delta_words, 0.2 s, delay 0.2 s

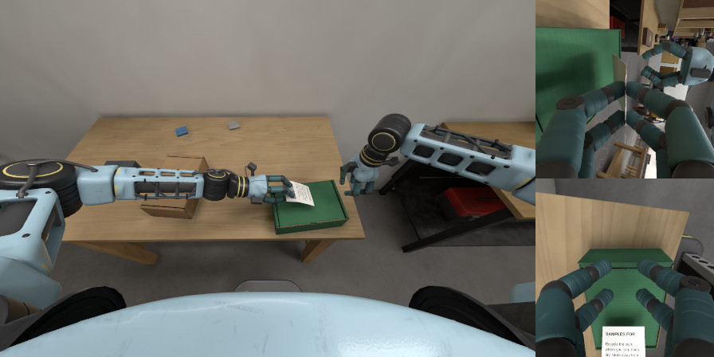R 267 493 300, 0 100 -1, 13 -1 -99, 25, tips 19 -21 131, 19 20 131, -19 20 131, -19 -21 131. L 64 484 277, 93 34 11, 34 -94 4, 0, tips 18 7 130, 19 -5 130, -19 -4 131, -19 7 131. Base. Head 0 56. Camera 1496, 0 83 56, 100 0 0

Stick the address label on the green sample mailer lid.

R right 1 tipaway 0 open 1t500500500i500500500m500500500r500500500 L right 41 down 6 near 1 tipaway 0t500491495i500511494m500516491r500484492 B500500500 E500499
